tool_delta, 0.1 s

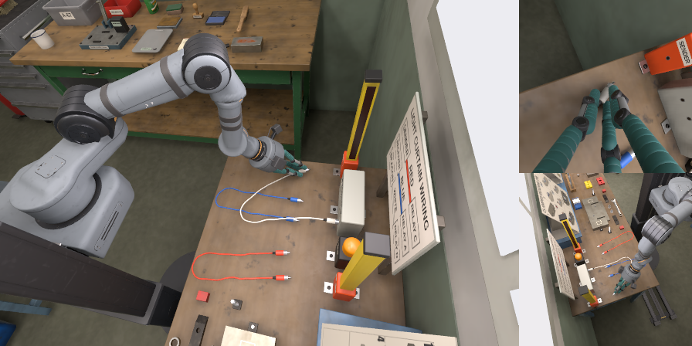R 39 771 507, 61 78 13, 76 -63 17, 17. Base. Camera 794, -11 83 54, 99 13 0

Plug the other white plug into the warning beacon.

R499505495500500500483 B500500500
